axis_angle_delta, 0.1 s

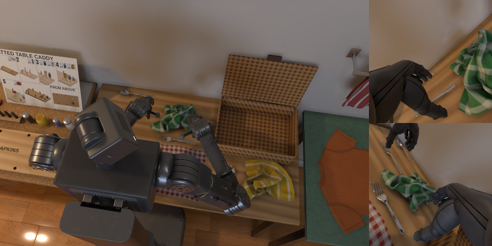R 404 -202 159, -1 1 -100, 94 34 0, 66, tips 13 0 105, 18 78 106, 3 79 105, -10 79 102, -24 81 89. L 483 12 135, 0 0 -100, -100 0 0, 66, tips 13 0 105, 18 -78 106, 3 -79 105, -10 -79 102, -24 -81 89. Base. Camera -208 -252 1420, 45 6 -89, 15 -99 1

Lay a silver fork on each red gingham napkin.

right position: -0.1 2.4 -2.1; rotation: -0.07 0.00 -1.00 6.5; gripper: 4.6; thumb: 0.0 1.2 0.0; index: 0.0 -1.1 0.0; middle: 0.0 -1.2 0.0; ring: 0.0 -1.2 0.0; little: 0.1 -0.8 0.2
left position: 1.5 2.3 -1.4; rotation: -0.82 -0.50 0.29 0.2; gripper: 4.6; thumb: 0.0 -1.2 0.0; index: 0.0 1.1 0.0; middle: 0.0 1.2 0.0; ring: 0.0 1.2 0.0; little: 0.1 0.8 0.2
base: 0.0 0.0 0.0
